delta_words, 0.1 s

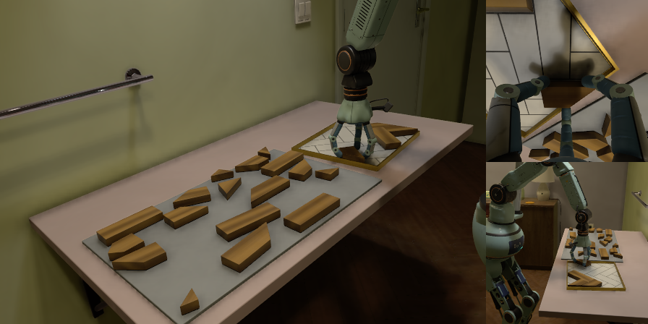R 268 446 1034, 0 100 0, -43 0 -90, 61, tips 0 -39 146, 32 16 146, -36 19 147. Base. Camera 478, -4 40 92, 100 9 0

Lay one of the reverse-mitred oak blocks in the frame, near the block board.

R left 1 up 7 near 1 open 17t500490500i511507500m492505500
